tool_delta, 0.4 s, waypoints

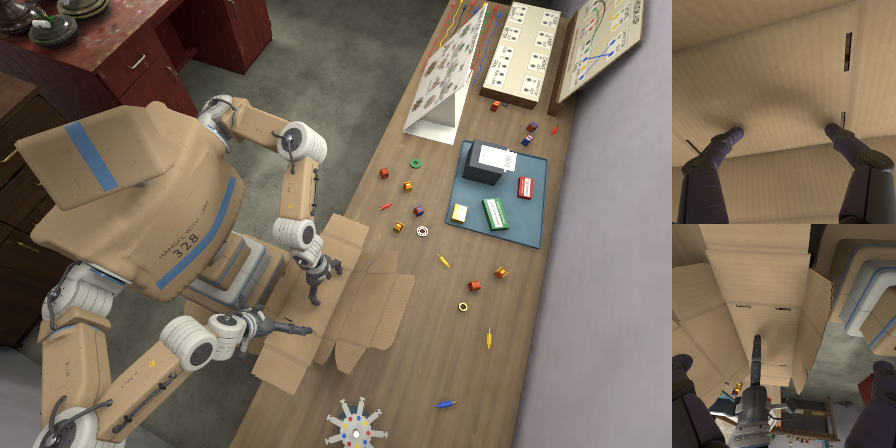R -178 870 169, 26 89 37, -90 8 43, 126, tips 0 -101 126, 0 102 129. L -48 967 262, 18 97 -13, 57 1 82, 95, tips 0 56 146, 0 -56 147. Base. Camera 1785, -2 90 44, 100 3 0

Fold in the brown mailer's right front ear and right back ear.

R586473510491483504500t500500500i500501499 L502500508499500500501t500500500i500500500 B500500500
